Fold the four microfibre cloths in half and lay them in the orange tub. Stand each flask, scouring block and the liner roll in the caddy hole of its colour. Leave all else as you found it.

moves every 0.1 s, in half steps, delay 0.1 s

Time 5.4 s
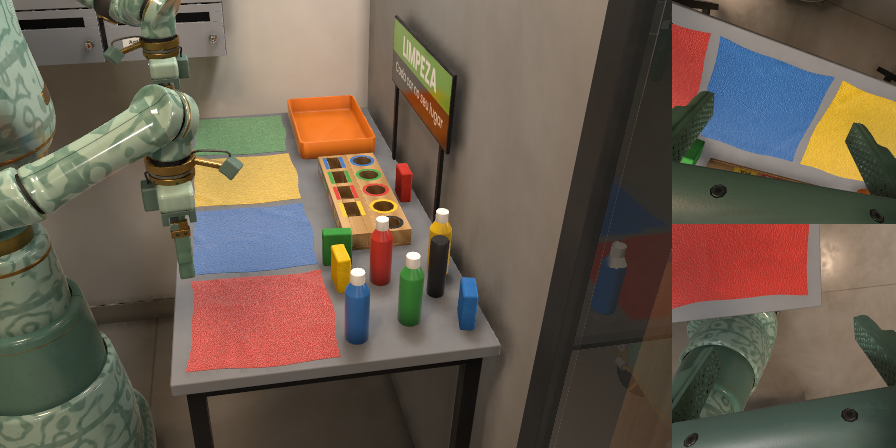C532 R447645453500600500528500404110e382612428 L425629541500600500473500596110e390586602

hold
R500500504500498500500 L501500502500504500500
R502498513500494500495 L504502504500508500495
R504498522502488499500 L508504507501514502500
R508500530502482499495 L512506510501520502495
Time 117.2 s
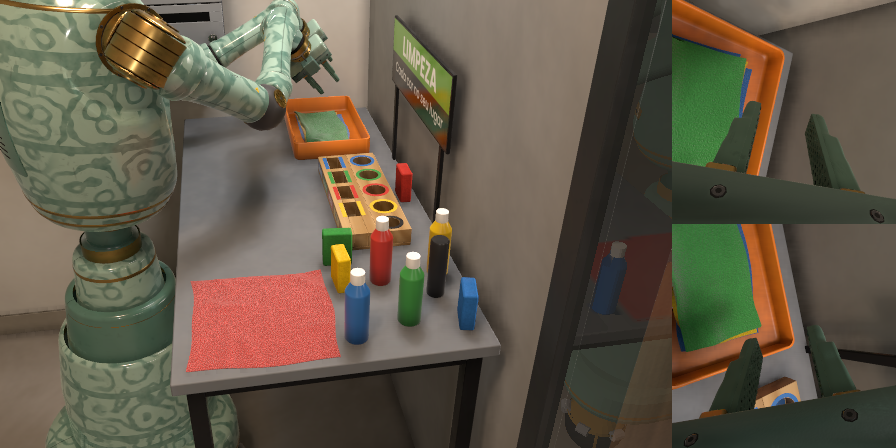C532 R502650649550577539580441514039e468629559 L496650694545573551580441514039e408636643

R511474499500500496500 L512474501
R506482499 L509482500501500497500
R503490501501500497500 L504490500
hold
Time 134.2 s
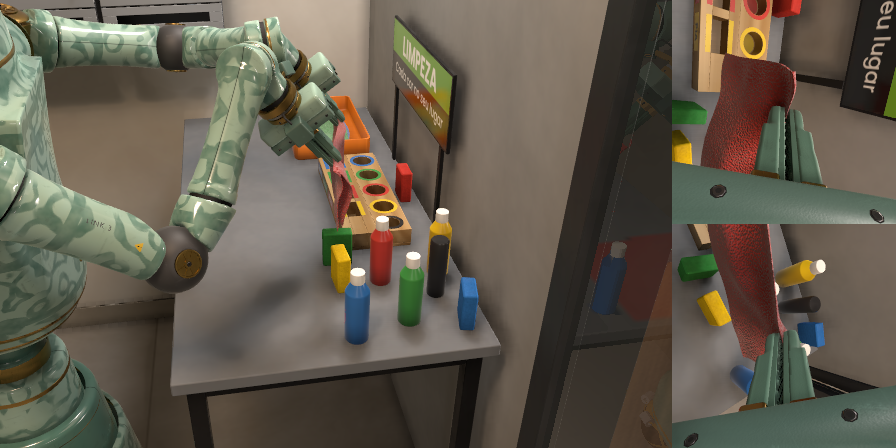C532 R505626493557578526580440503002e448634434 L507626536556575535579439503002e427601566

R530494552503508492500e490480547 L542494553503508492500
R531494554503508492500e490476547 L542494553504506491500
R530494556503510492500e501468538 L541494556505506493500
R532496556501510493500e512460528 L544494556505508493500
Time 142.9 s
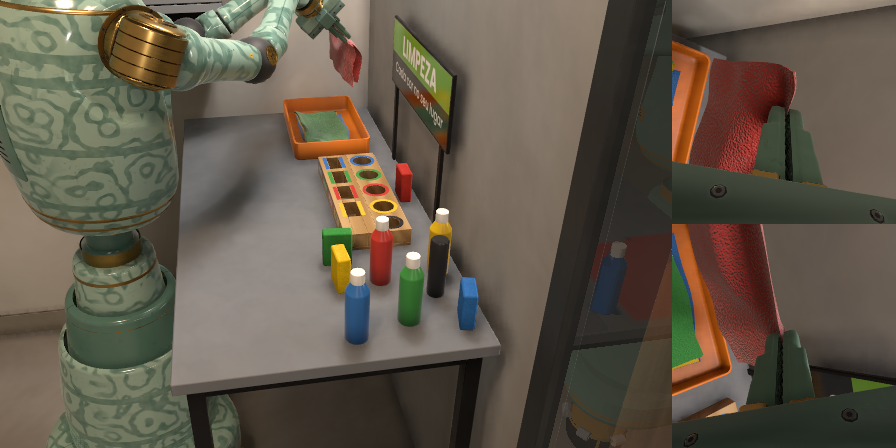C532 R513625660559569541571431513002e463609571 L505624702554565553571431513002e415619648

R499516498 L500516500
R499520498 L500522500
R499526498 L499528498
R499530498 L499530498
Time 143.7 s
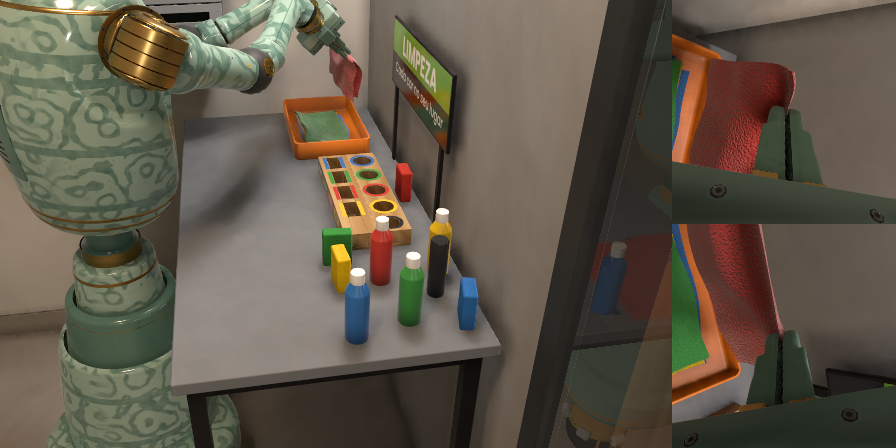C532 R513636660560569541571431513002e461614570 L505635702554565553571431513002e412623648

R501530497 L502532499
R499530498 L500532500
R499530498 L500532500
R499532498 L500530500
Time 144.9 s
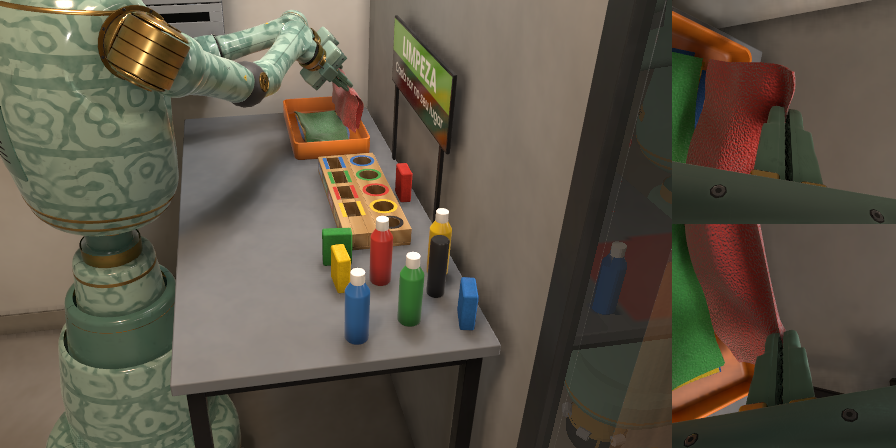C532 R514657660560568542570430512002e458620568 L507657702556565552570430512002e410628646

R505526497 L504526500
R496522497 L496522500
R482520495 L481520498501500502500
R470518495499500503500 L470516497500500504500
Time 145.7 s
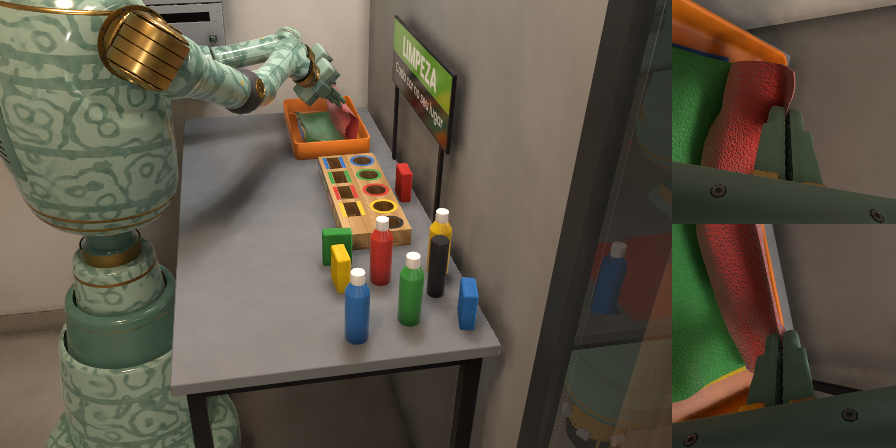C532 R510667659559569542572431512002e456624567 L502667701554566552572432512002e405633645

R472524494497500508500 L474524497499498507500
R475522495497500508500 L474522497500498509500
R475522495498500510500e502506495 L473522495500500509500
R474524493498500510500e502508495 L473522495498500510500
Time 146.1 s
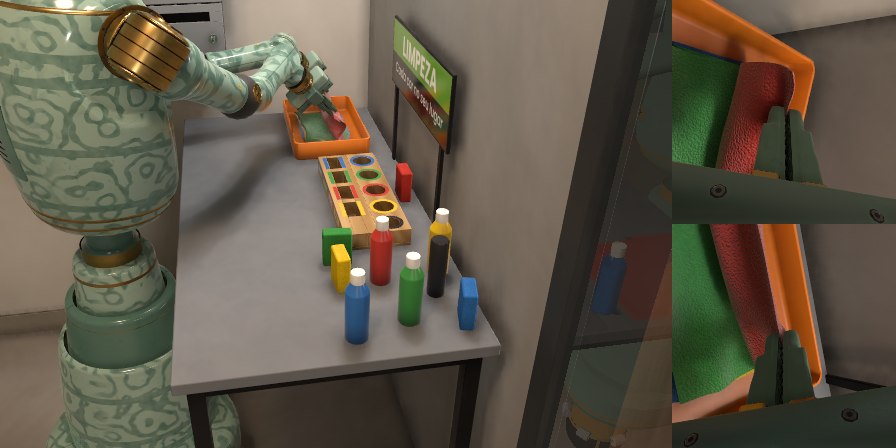C532 R503673658555573541576436513002e455626566 L496673700550570551576436513002e402636645

R474522493498500510500e502506495 L473522495498500510500
R473522495498500510500e503504496 L471522496498500510500
R473522495498500510500e501506497 L471522496498498510500
R475522495498500510500e498506496 L473522495498498510500
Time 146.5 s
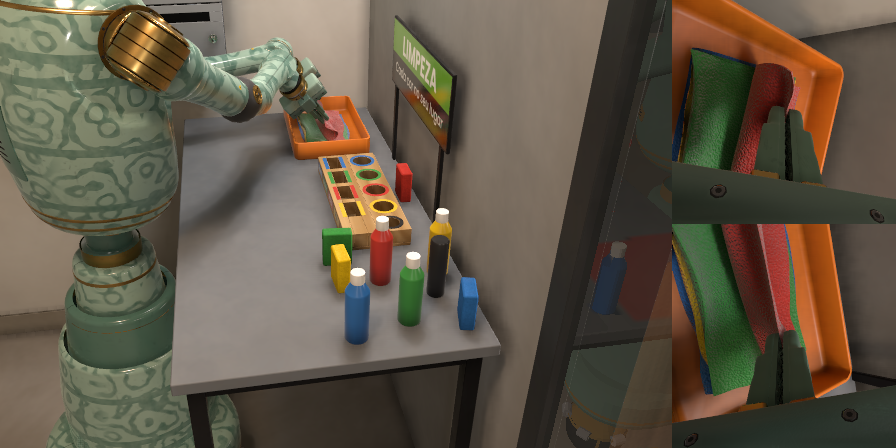C532 R497679657549578540580442514002e455627565 L490679699545574550580442513002e398639645

R474522493498500510500e498504496 L473522495498500510500
R474522493498500510500e499502498 L473522495498500510500
R478520495498500510500e499502498 L476520496498500510500
R480518496497500508500e500500500 L479518499500500509500
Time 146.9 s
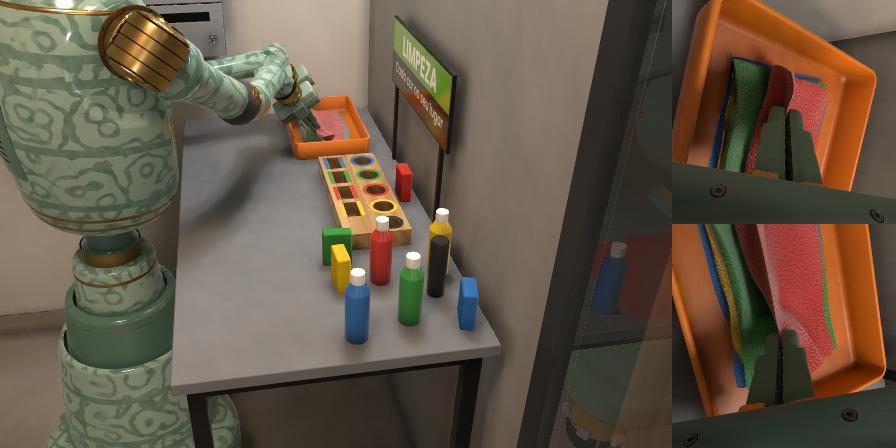C532 R492684656543581539584448514002e455628565 L484684698539578549584448515002e396641644

R485512496498500505500e499502498 L484512499501500506500
R489508496500500504500e499502498 L488508499500500504500
hold
hold
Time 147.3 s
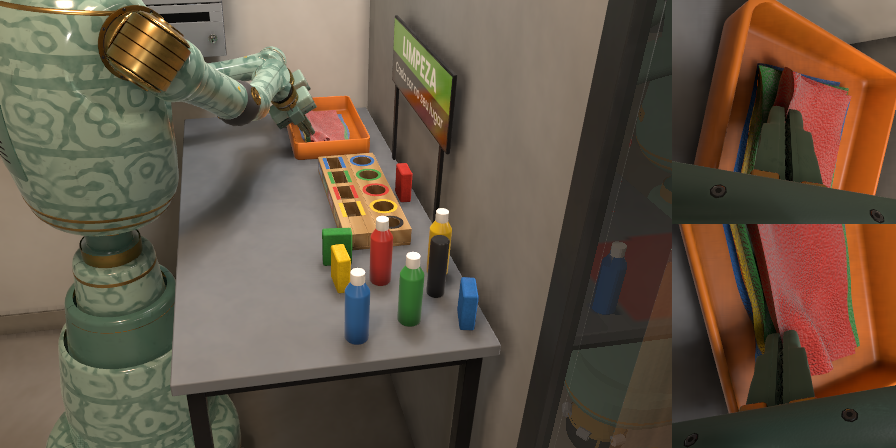C532 R488687655539584538587453515002e454628565 L481687698536580549587452515002e394642644

L500498500
hold
R499498498
R494500496498500501500 L497500499501498502500
R491500496499498503500 L496500500
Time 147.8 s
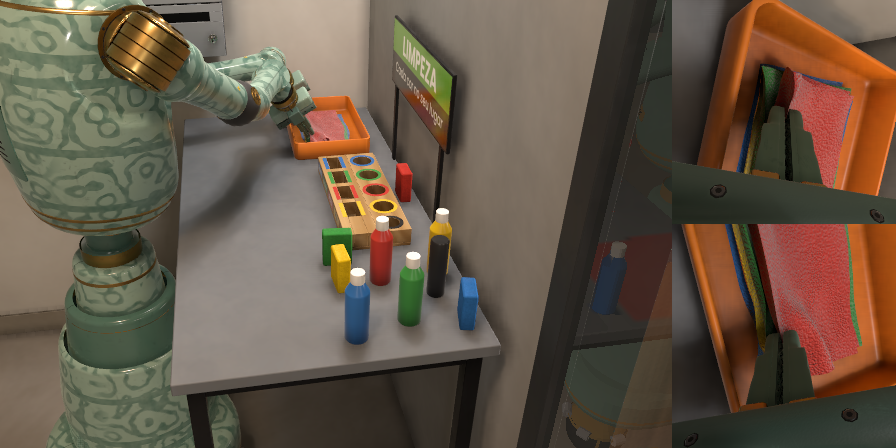C532 R488687655539584538587453515002e454628565 L481687698535580549587453515002e394642644

R489500496499498503500 L494500501499500503500
R489500496499500503500 L494500501499500503500
L496500502501498502500
R498500496
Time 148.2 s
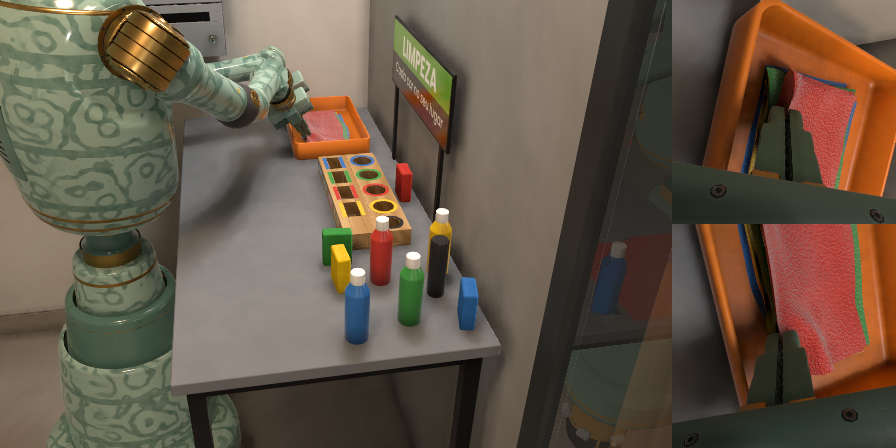C532 R486687655537585538588455516002e454630564 L480688697534581548588454515002e394642644

L500498500
hold
hold
R499498498500500500516 L498498501500500500516
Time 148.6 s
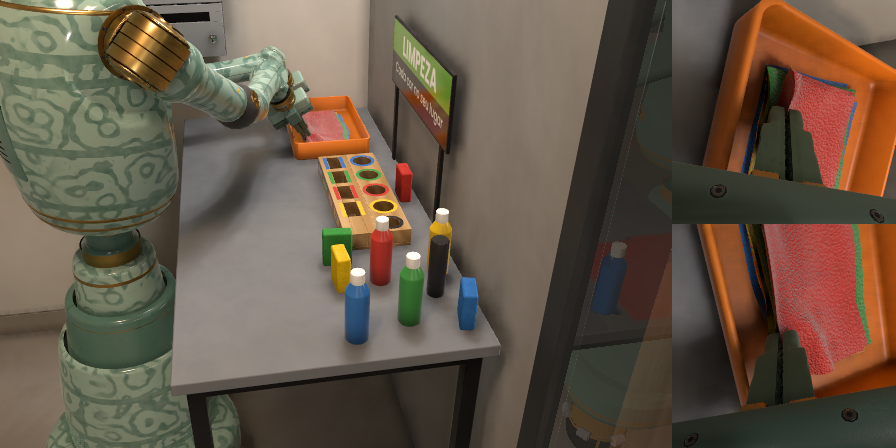C532 R486688655537585538588455516002e454630564 L480687697533581549588455516002e395642643

hold
L500500500
hold
hold
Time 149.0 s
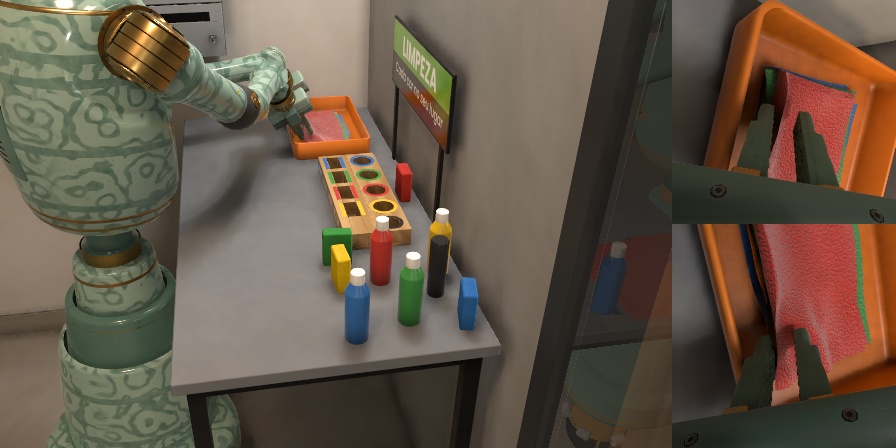C532 R486688655537585538588455516018e454630563 L480688698533581549588455516018e394642644

hold
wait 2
R499492498 L499490498
R499482498 L498482496
R501472497 L498472496
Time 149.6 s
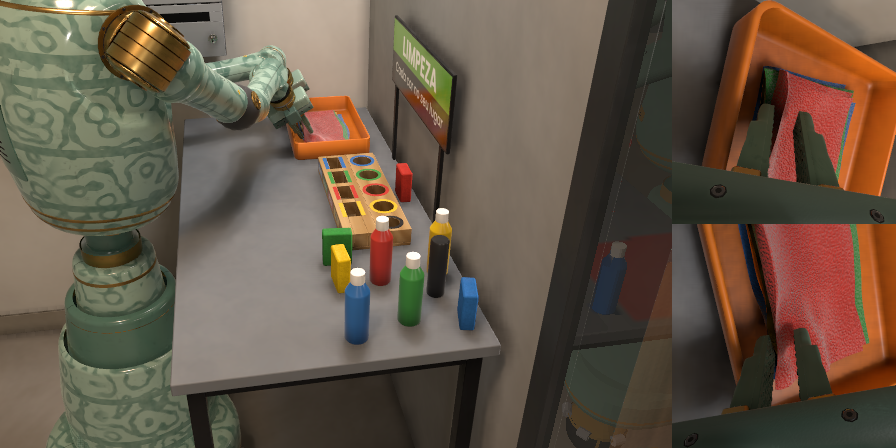C532 R486686654537585538588455516018e454630563 L480686697533581549588455516018e394642644

R501464497500502500503 L500462496502500499503
R504458494501502497500 L504456494
R509454491500500496507 L510454493500500496504
R518456487499500494500e528498488 L518454491501502493500
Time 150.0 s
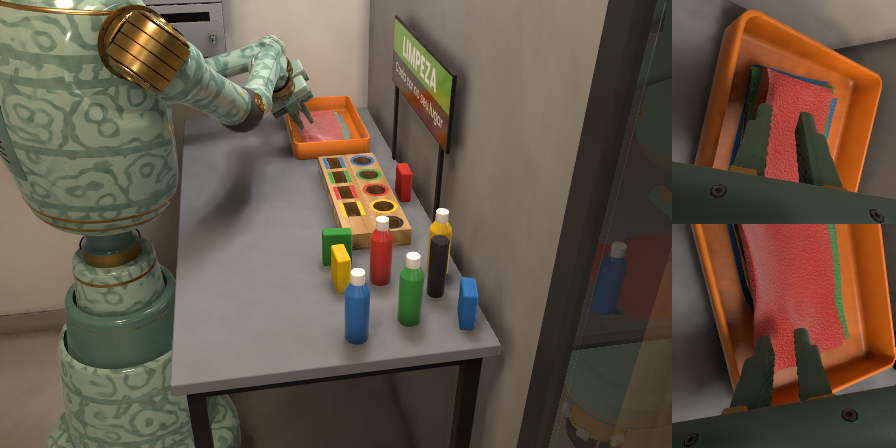C532 R486678654538584538587454515018e457631562 L480678696534580549587454515025e394642644

R527456487501502493511e531496487 L525456492501500493504
R530456488501500493500 L529454495501500493500
R530454488501500493503 L530454494501500493503
R526454489501502493500 L529454495503500492500
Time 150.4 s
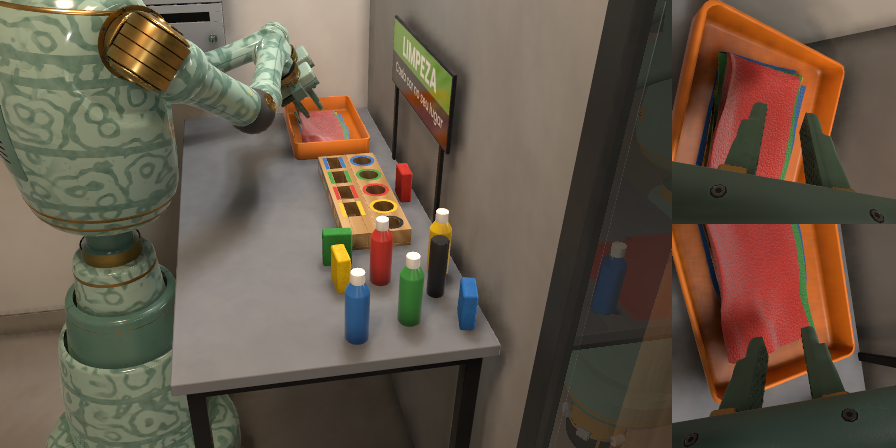C532 R492668651543582538585449515032e462630559 L486668695539578549585449515032e397640644

R523454493501500493503 L524454495504500494503
R522454496501500493500 L523452497501500493500
R522454496501502493503 L523452497501500493503
R521452496500502491500 L523452497501500493500
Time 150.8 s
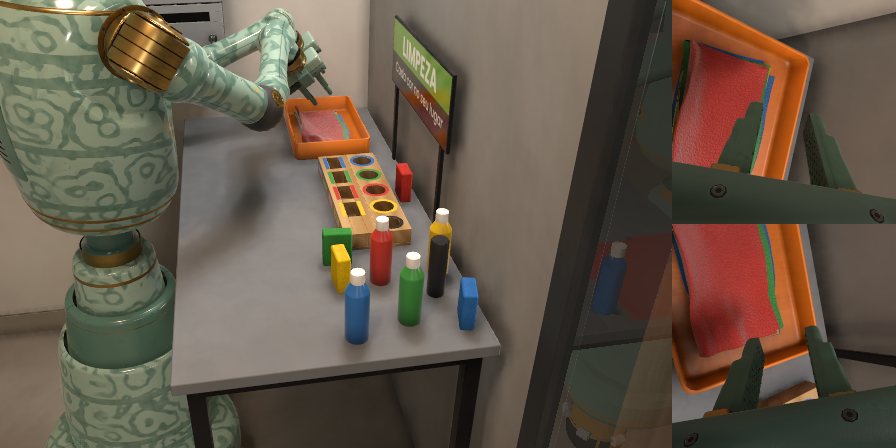C532 R498658649547579539582444514038e467629558 L492658694543575550582444514038e402637644

R521452496500500491503 L521454498501500493503
R517456498501500493500 L521456501501500493500
R515464499500502496500e515480504 L520462499502500495500
R512472501500502496500e513482505 L515470499
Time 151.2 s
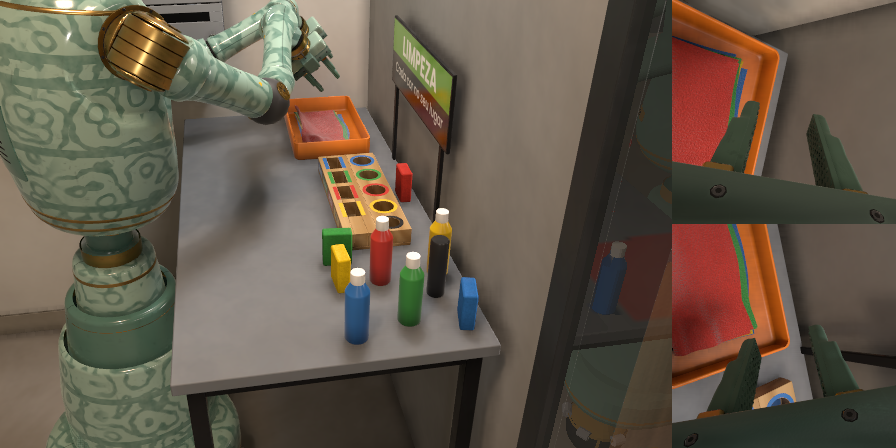C532 R502648649552576539579440514041e470625559 L497648694546572551579440514041e406633644

R509480500 L509480500501500497500
hold
R500496500 L499496498
hold
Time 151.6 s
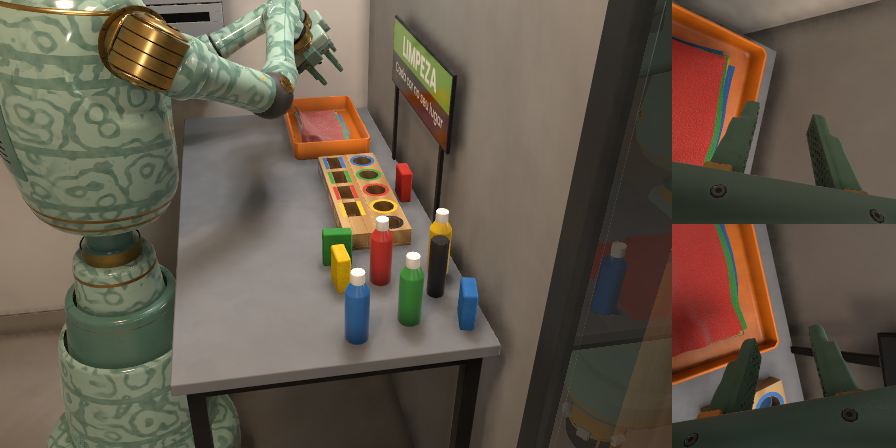C532 R504645649553576538578439513041e472622559 L498645694547571552578439513041e408631644

hold
L498506501
L496512502498500501494
R497498499 L493518504499500503500
L491524504500500504494
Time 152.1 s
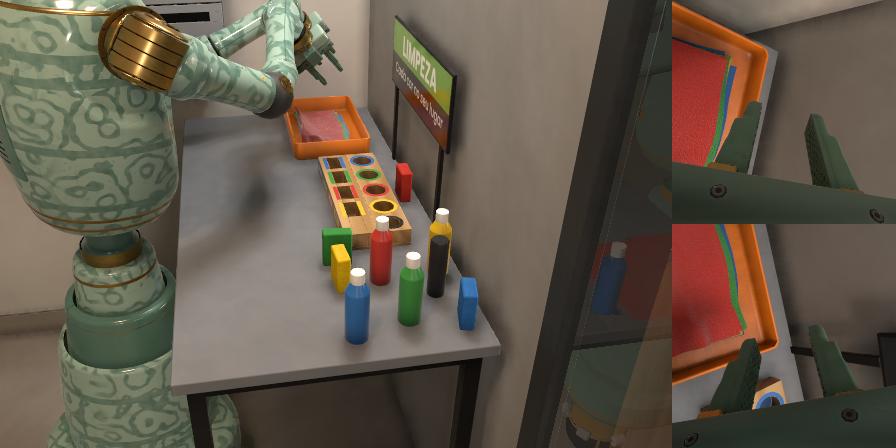C532 R504645649553576538578439513041e472622559 L498646694547572551578439514035e408631644

L491532504500500504500
L491534504498500505495
L489534505498500505500
L487536504500500504494
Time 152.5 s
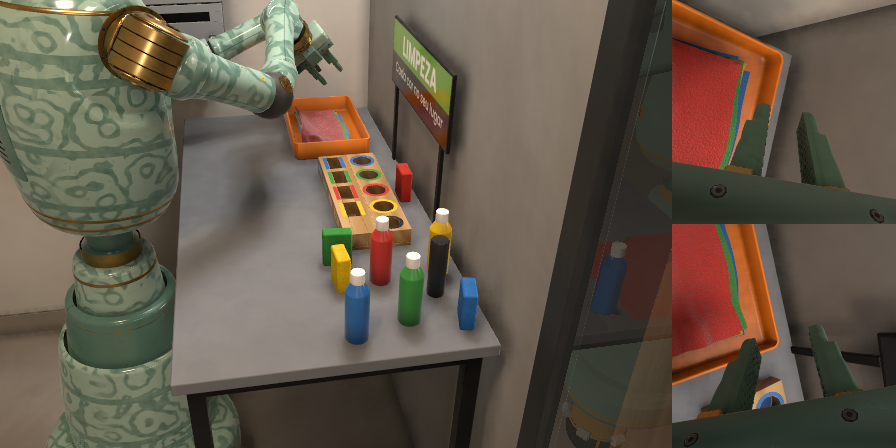C532 R503645649553576538578439513041e472622559 L496653696545574551580442514024e406633645

L486536503500500504500
L487534504499500507494
L487534504499500507500
L486534503498500505496
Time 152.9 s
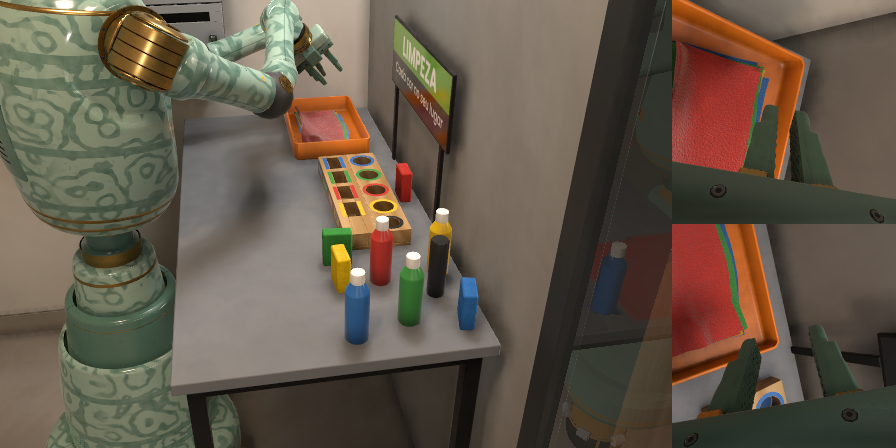C532 R503645649553576538578439513041e472622559 L493661697541576550583446514012e405634645

L486534503498500505500
L486536503500500504494
L486536503500500504500
L486534503498500505500
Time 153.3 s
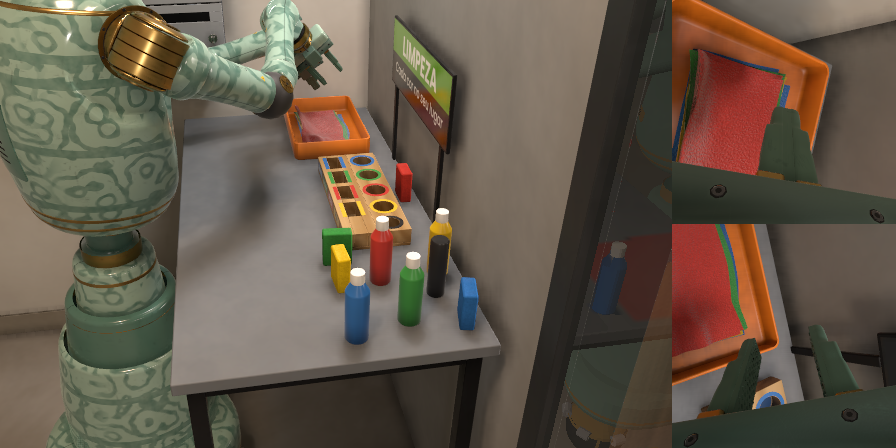C532 R503645649553576538578439513041e472622559 L490669698538578550585449515000e403636645

L485536501498500505500
L485538501499500507500
L483538502499500507500
L483538502499500507500
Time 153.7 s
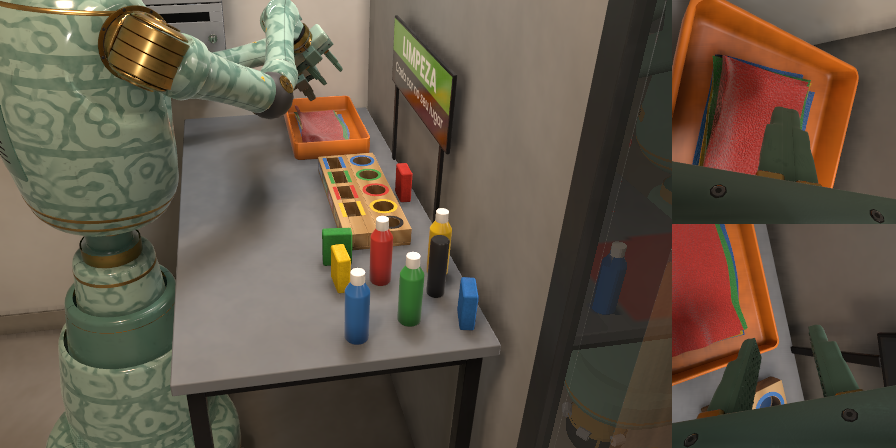C532 R503645649553576538578439513041e472622559 L487678698534580549587453515000e401637645

L480534501499500507500
L479526499499500507500
L471516496499500507500
L466510495499500507500
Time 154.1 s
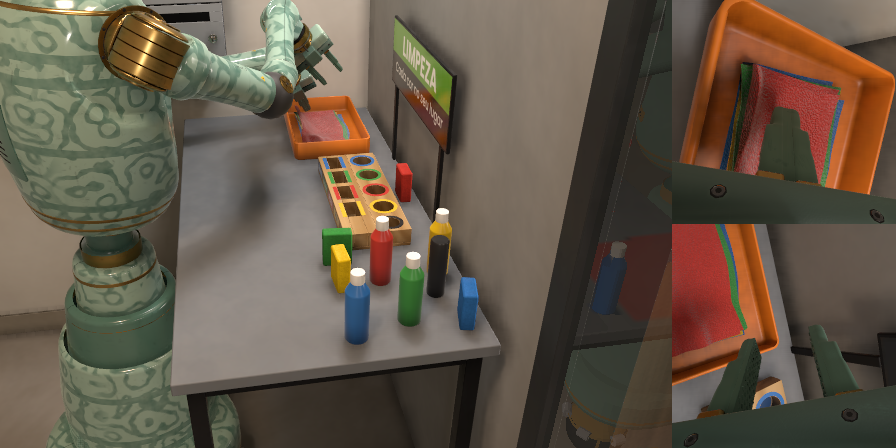C532 R503645649553576538578439513041e472622559 L483685698530582548590458516000e400638644

L469510495498500505500
L478510495
L485512496
L492512497
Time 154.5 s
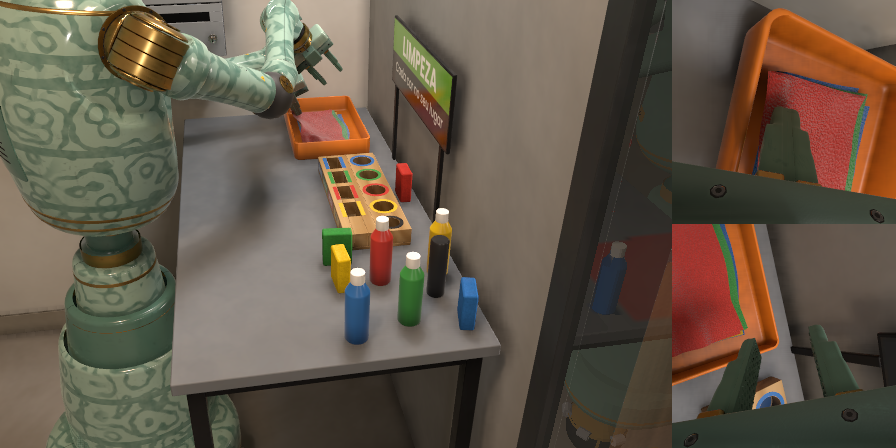C532 R503645649553576538578439513041e472622559 L477688697527584548591462516000e395641644

L497508499
hold
hold
hold
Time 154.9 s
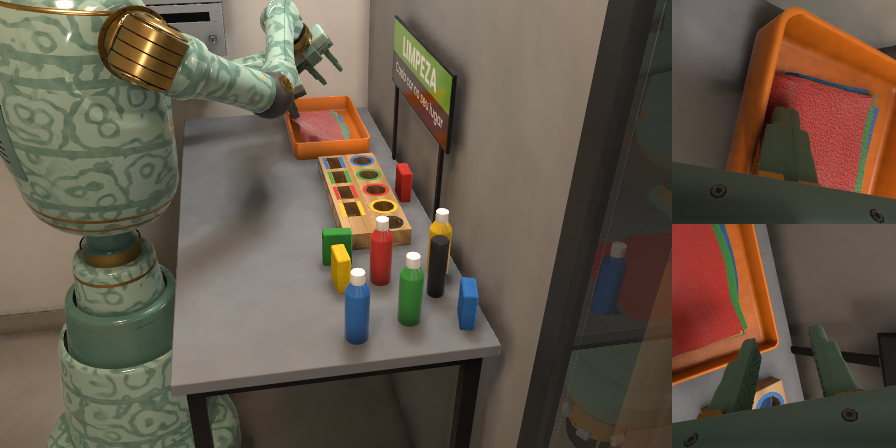C532 R503645649553576538578439513041e472622559 L476690697527584547591462516000e394642644

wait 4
L500488500
L500478500
L499470498
L501462497502500499510
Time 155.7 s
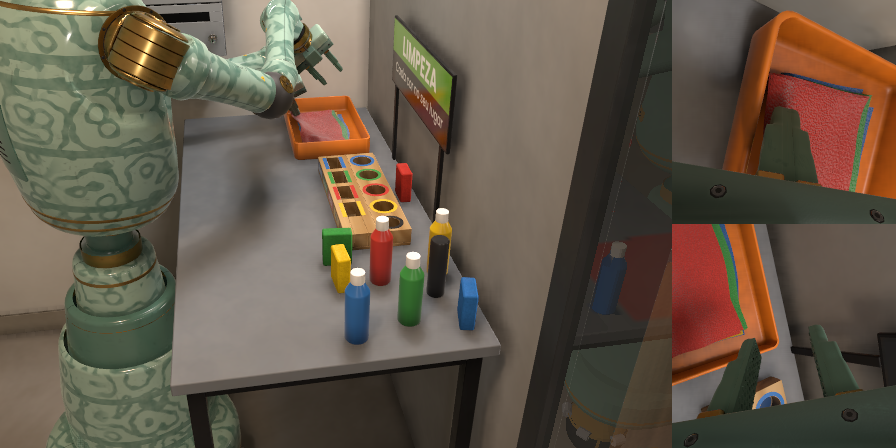C532 R503645649553576538578439513041e472622559 L476687697527584547591462516000e394642644

L503454496501500497507
L507450496502500495504
L518450496502500490500
L526452494502500490511
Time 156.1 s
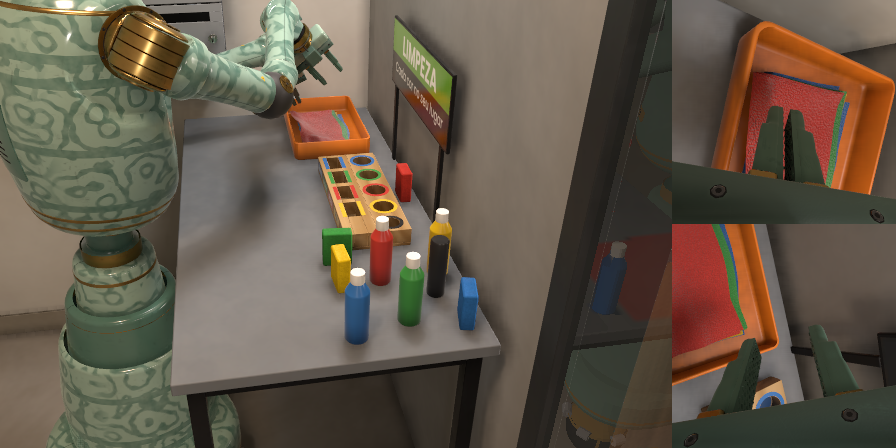C532 R503645649553576538578439513041e472622559 L477678697529583548590459515006e394642644

L532450493502500490500
L535452494501500488506
L535452494501500488500
L532452493502500490506
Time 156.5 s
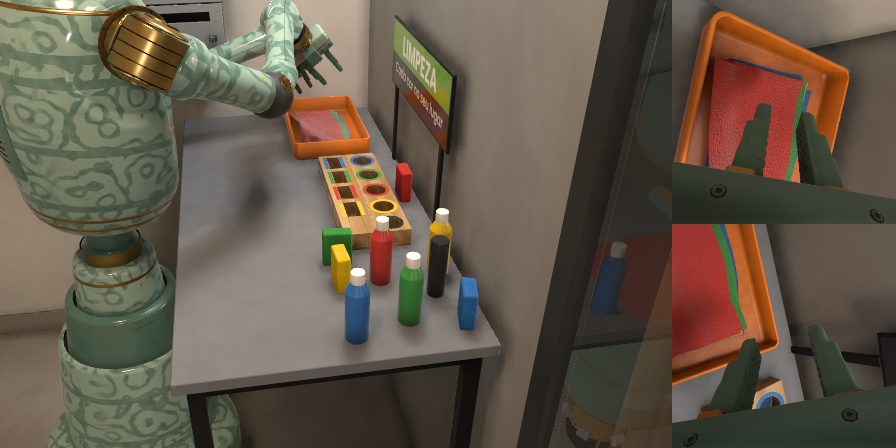C532 R503645649553576538578439513041e472622559 L484667696536580549586452515023e398639644

L531450496504500489500
L530452496502500490506
L530452496502500490500
L528452497503500492505
